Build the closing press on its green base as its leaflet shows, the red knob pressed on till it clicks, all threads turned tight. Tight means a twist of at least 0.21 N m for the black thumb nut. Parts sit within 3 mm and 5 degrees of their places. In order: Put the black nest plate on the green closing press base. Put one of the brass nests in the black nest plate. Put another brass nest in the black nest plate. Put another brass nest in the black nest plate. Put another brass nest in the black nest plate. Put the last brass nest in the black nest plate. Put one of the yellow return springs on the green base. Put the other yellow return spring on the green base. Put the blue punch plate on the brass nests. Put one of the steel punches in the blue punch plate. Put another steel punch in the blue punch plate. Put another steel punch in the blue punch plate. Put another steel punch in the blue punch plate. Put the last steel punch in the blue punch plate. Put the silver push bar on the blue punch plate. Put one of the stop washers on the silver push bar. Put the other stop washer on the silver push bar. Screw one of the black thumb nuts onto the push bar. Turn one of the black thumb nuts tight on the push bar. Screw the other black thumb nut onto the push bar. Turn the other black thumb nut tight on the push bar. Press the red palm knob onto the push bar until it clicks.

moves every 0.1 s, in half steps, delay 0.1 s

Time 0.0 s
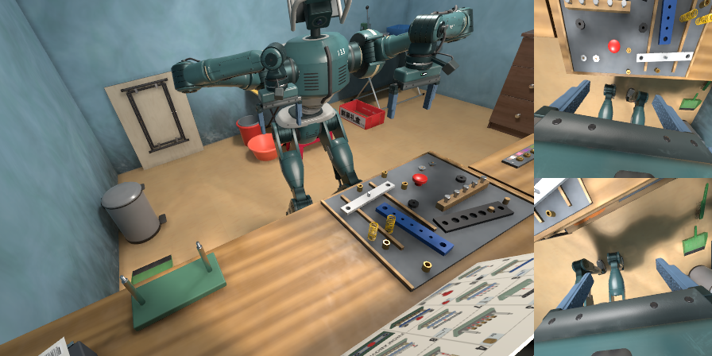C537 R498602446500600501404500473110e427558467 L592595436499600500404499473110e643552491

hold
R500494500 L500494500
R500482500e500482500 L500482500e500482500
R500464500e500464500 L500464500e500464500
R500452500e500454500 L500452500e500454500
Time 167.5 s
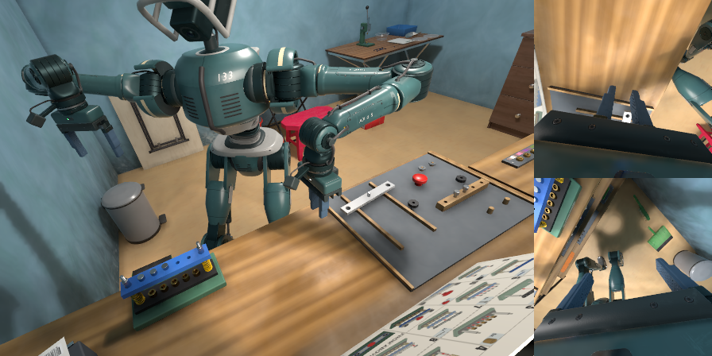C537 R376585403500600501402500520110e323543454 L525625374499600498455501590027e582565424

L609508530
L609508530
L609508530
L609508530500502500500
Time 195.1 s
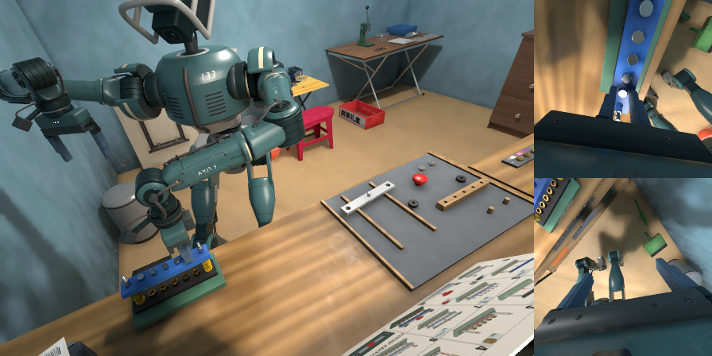C537 R367585400500600501400500507110e309544444 L433628351500600499455501589023e501566384

L533420514
L563436526500498500500
L587462541e594472524
L600490546502498501500
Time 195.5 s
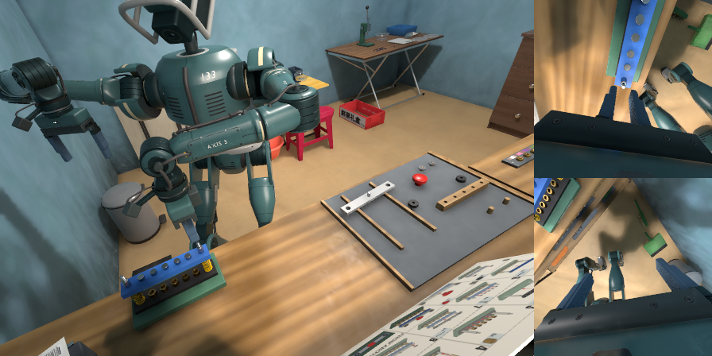C537 R367585400500600501400500507110e309544444 L445615356500600498454502589023e514559387

L604510547
L602520547502498501500
L604524547
L604524547501498498500
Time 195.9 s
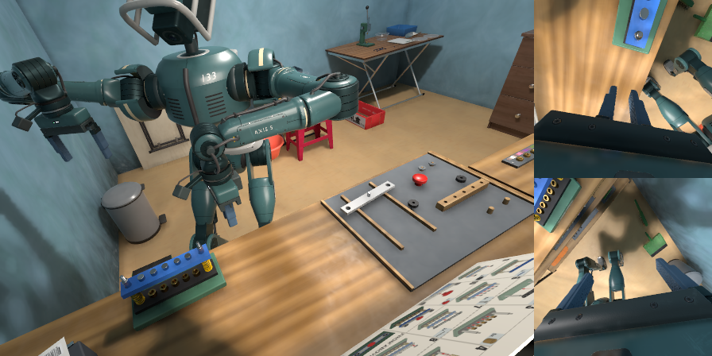C537 R367585400500600501400500507110e309544444 L467618366499600498453501588023e536561397

L604524547501498498500e588508569
Re500494500 L602522547
L604524547e577508586
L604526547503498499500
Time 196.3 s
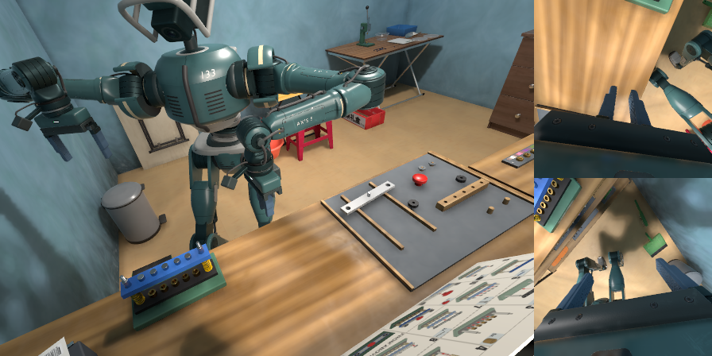C537 R367585400500600501400500507110e309544444 L491624377500600498452501588023e554564414

L602520547
L601522549
L602522547500498500500
L602522547
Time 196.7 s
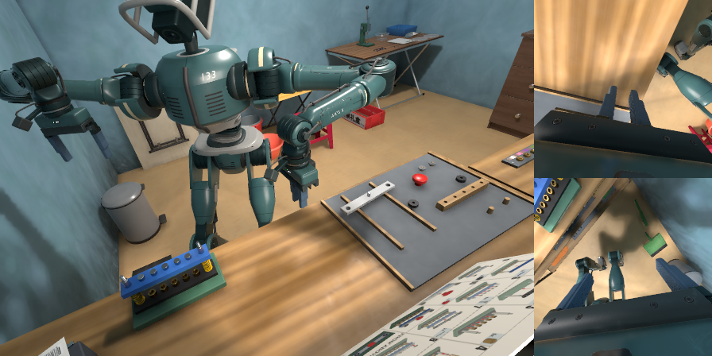C537 R367585400500600501400500507110e309543444 L511628386500600498451501587023e567566437

L600522546
L602522547
L600522546502498501500
L604522547e498500599
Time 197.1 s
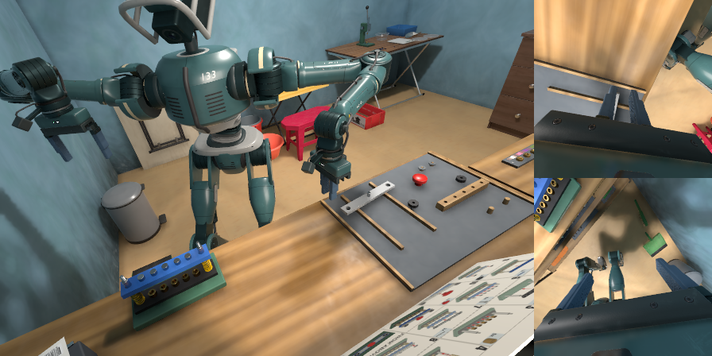C537 R367585400500600501400500507110e309543444 L535633397499600499450500587023e571566461

L601522544500498500500e495502589
L594522544
L587522541501498498500
L573520533
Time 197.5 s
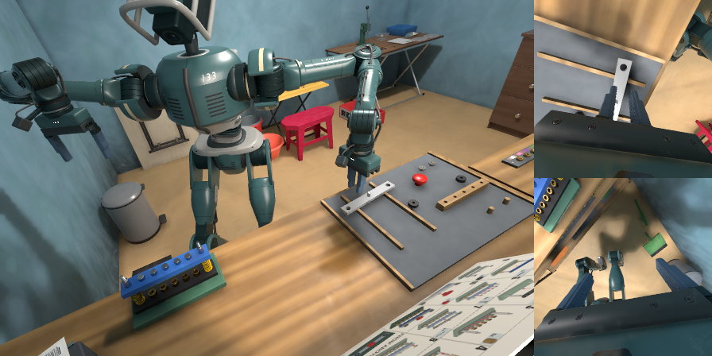C537 R367585400500600501400500507110e309544444 L553637405499600499449501586023e569565478

L558520526
L538520518
L521518511
L509512504
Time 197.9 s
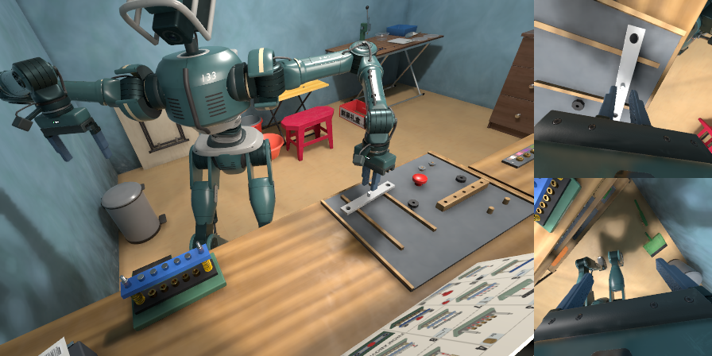C537 R367585400500600501400500507110e309544444 L562641409500600499449501586023e568564482

L504504502
hold
L500500500
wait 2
L500512500
L502524501
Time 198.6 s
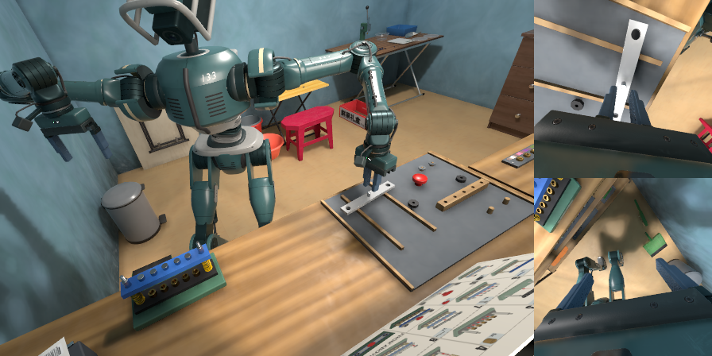C537 R367585400500600501400500507110e309544444 L562643409500600499449501586023e568564481

L502530501
L500528500
L499526502
L500520500
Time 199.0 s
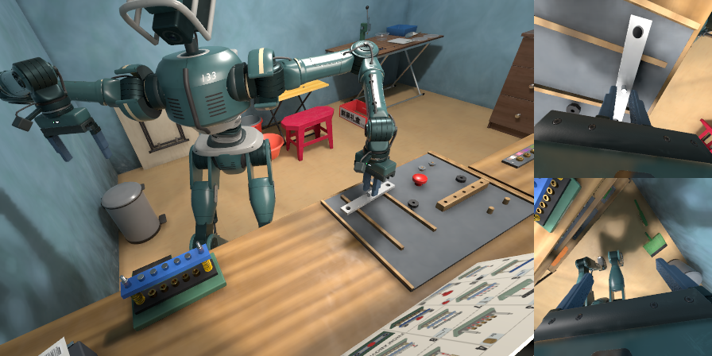C537 R367585400500600501400500507110e309544444 L562649410500600499449501586023e569564479

L500512500
hold
hold
L500500500500500500477
hold
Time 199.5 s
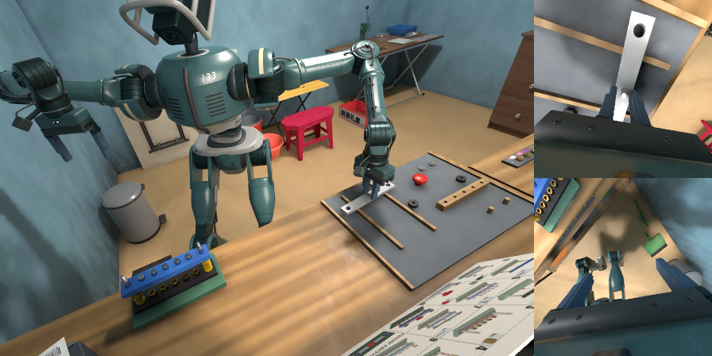C537 R367585400500600501400500507110e309544444 L562651410500600499449501586023e569564479

hold
hold
hold
hold
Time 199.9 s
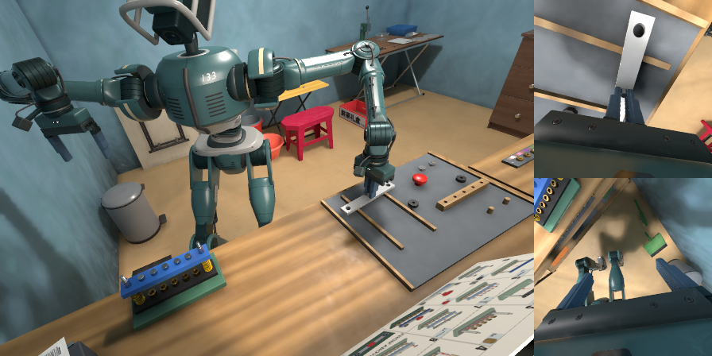C537 R367585400500600501400500507110e309544444 L562651410500600499449501586009e569564479

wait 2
L498480499
L494458498
L479440489
L458430480
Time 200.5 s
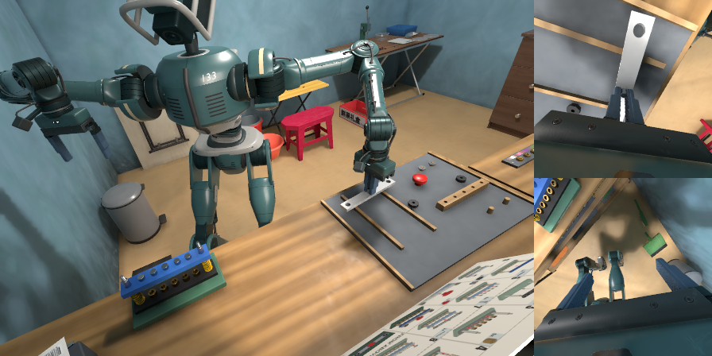C537 R368585400500600501400500507110e309544444 L560643409500600499449501586009e568564480

L435436469500502500500
L418450462
L409466458
L406474456
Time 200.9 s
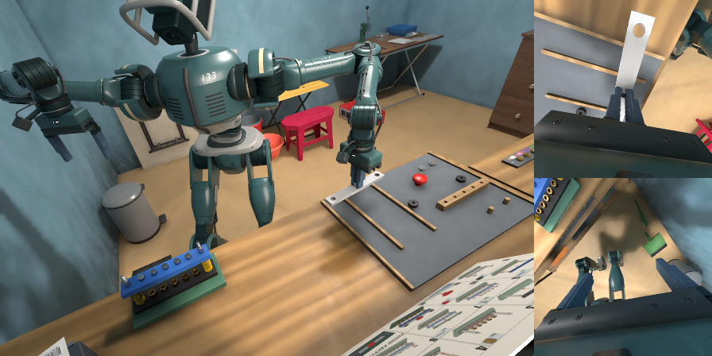C537 R367585400500600501400500507110e309544444 L542631400500600499450501587009e570565472

L402478455499502502500
L401480452
L403480453500502500500
L404480456e484496392
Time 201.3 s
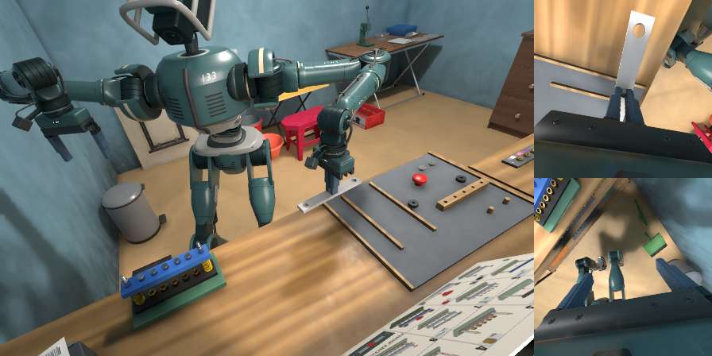C537 R368585400500600501400500507110e309544444 L521627391500600499451501587009e570567452

Re498500499 L404480456e476488390
L402480455
L404480454500502500500
L404478456
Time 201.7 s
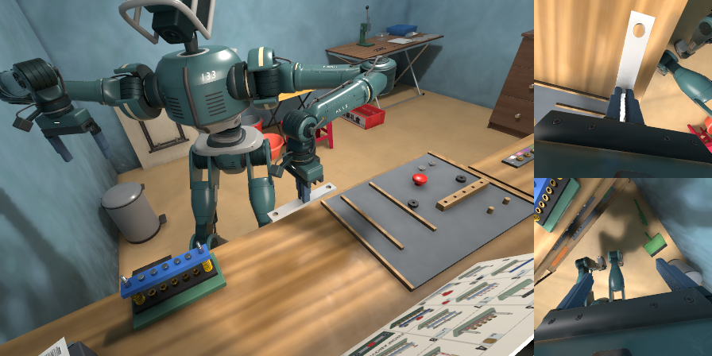C537 R368585400500600501400500507110e309544444 L500623381500600500452500588009e563565428

L402480455
L404480456e434484410
L402480455499502502500
L404478456
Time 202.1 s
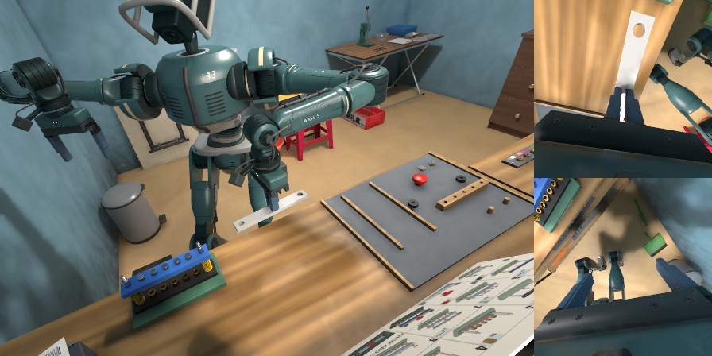C537 R367585400500600501400500507110e309544444 L480619372500600500452500588009e549562408

L404480456
L404480456
L404480456500502500500
L404478456e406486450
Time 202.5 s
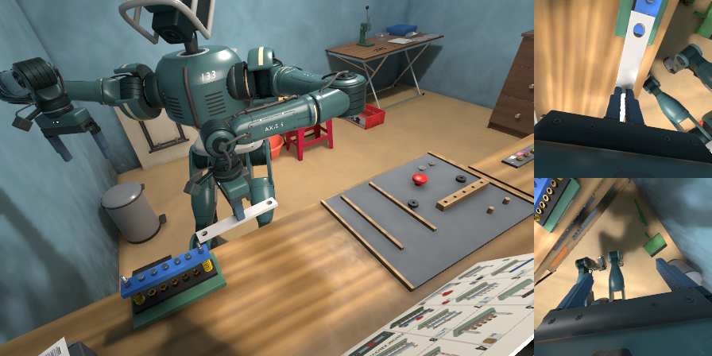C537 R367585400500600501400500507110e309544444 L459615362500600501453499588009e531561394

L402478455e402480459
L402480455497502501500
L402482455
L404482454
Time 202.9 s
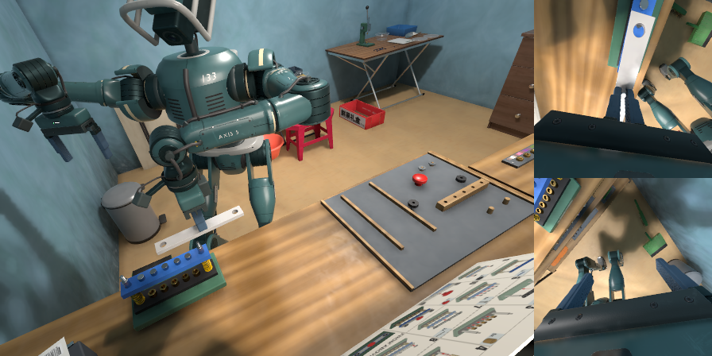C537 R367585400500600501400500507110e309544444 L441611354499600501454499589009e509558386

L412496457
L420508462498502499500
L441524471
L463536480499502502500
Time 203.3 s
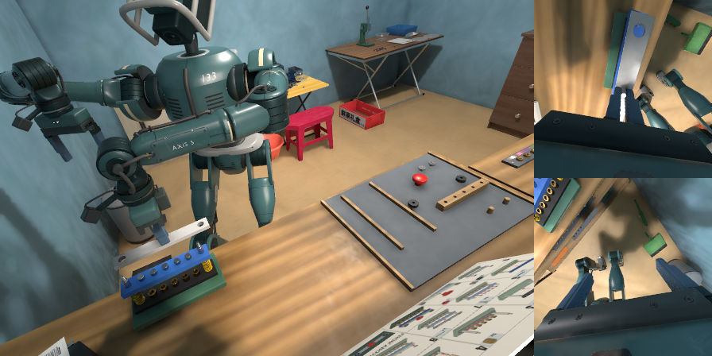C537 R367585400500600501400500507110e309544444 L424613346500600501455499589009e489560384

L483538489e480514500
L495530496
L500516500
L500506500
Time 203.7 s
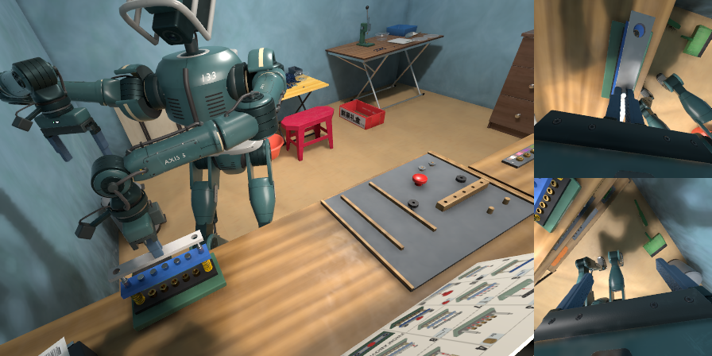C537 R367585400500600501400500507110e309544444 L421619345499600501455499589009e486562384

L501498498
hold
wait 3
L500502500
L500506500
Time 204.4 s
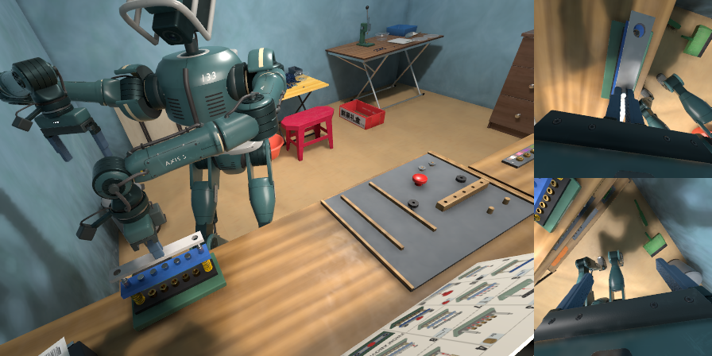C537 R367585400500600501400500507110e309544444 L421619345499600501455499589009e486562384

L502510501
L502510501
L500510500
L500510500
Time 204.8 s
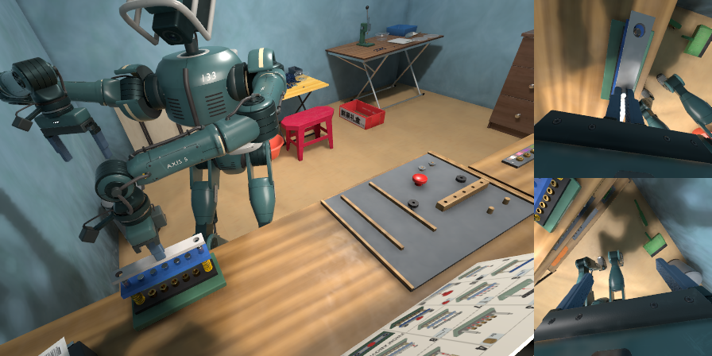C537 R367585400500600501400500507110e309544444 L421621345499600501455499589009e486564384

L500512500
L500510500
L500510500
L500510500
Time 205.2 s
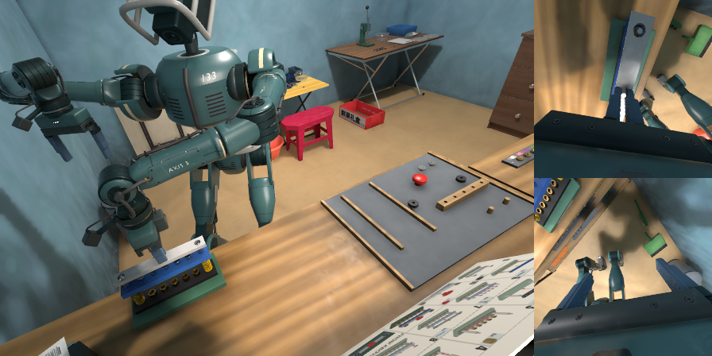C537 R367585400500600501400500507110e309544444 L421624345499600501455499589009e486565384

L500510500
L500510500
L500510500
L500510500
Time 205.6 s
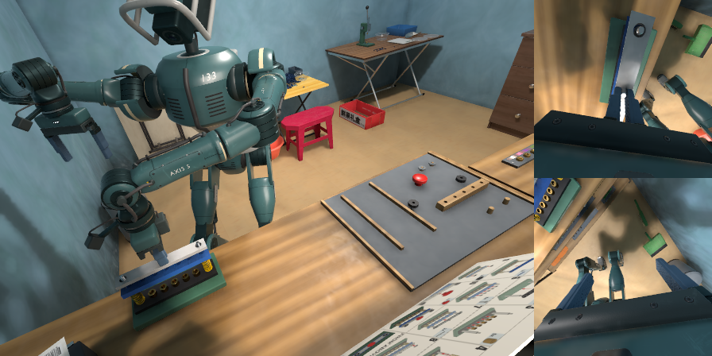C537 R367585400500600501400500507110e309544444 L421627345499600501455499589009e486566384

L500508500
hold
hold
hold
L500500500500500500510
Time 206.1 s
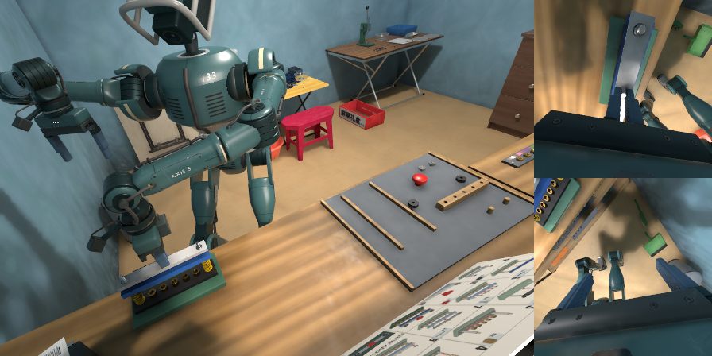C537 R367585400500600501400500507110e309544444 L421627345499600501455499589009e486567384

hold
hold
hold
L499492502
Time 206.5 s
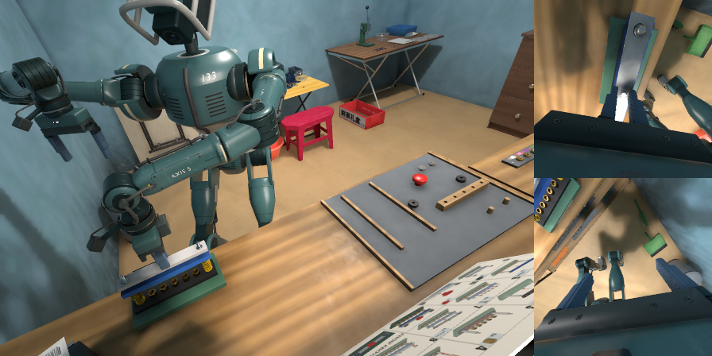C537 R367585400500600501400500507110e309544444 L421627345499600501455499589019e486567384

L499474502
L513458505500500500517
L542454520
L572464534e591470501
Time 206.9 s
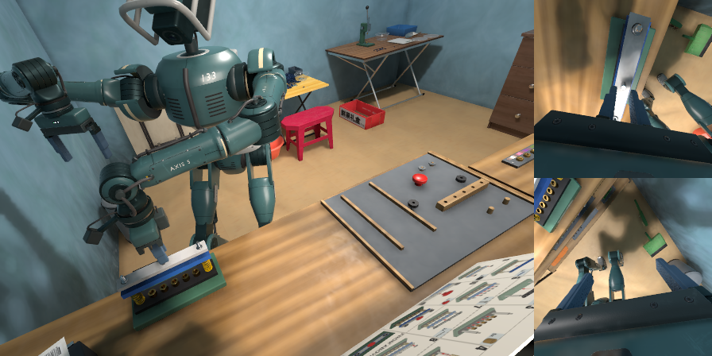C537 R367585400500600501400500507110e309544444 L425620347499600500455499589031e491563384

L590484544e605480507
Re499494502 L598502550
L602512551
L600514550
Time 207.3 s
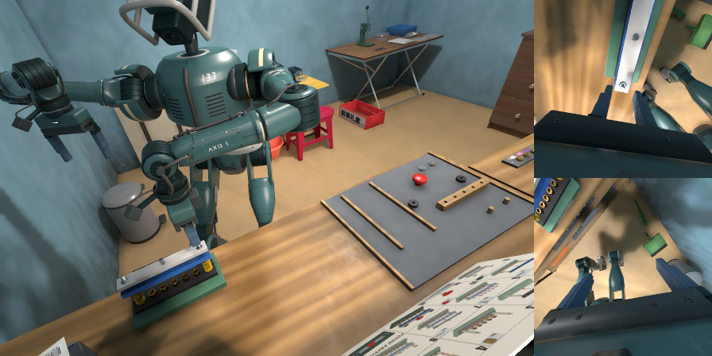C537 R367585400500600501400500507110e309543444 L445619357499600500455500589036e515560387

L604518552
L604516552
L604516552
L602518551
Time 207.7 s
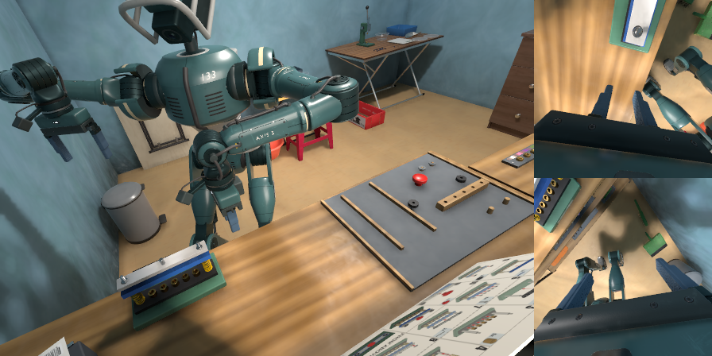C537 R367585400500600501400500507110e309544444 L469622369499600499455500589036e537562397

L600516550501502498500
L600516550
L602516551
L602516551
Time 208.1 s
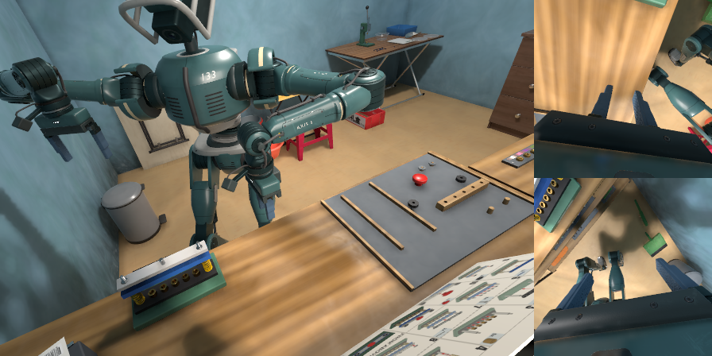C537 R367585400500600501400500507110e309544444 L491626379499600499456501590036e555565414

L600514550
L600514550
L600514550
L600516550
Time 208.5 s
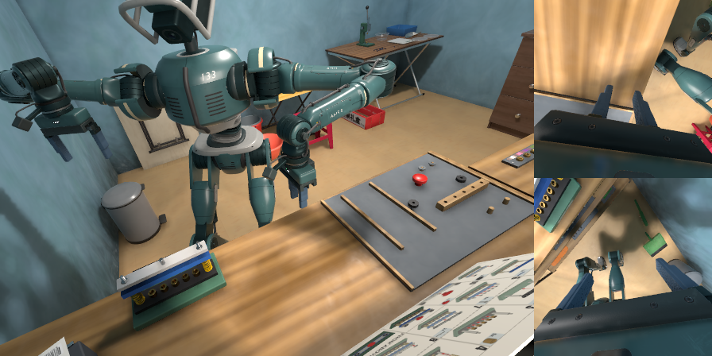C537 R367585400500600501400500507110e309544444 L510628389499600499456501590036e567566438

L600516550
L600514550
L600514550e504500614
Re500500500 L602514551500500500500e498504610
